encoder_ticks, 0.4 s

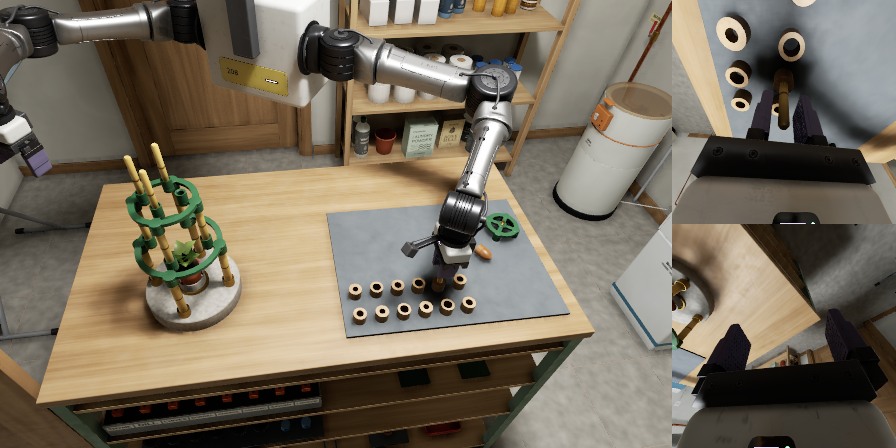R joints 100 35 -90 77 96 -97 42, 619 -234 281, 0 0 -100, 0 -100 0, 94. L joints 88 93 -103 95 89 -75 -58, 362 634 89, 0 0 -100, -86 -51 0, 28. Torso joints 357. Base. Camera 1030 642 882, -63 -26 -73, -40 92 2
3181,2452,1025,2924,3144,941,2525,94,3050,3111,872,3124,3059,1195,1391,28,357,0,0,2048

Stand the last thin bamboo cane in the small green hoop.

3181,2452,1025,2923,3144,941,2525,94,3050,3111,872,3124,3059,1195,1391,0,357,0,0,2048
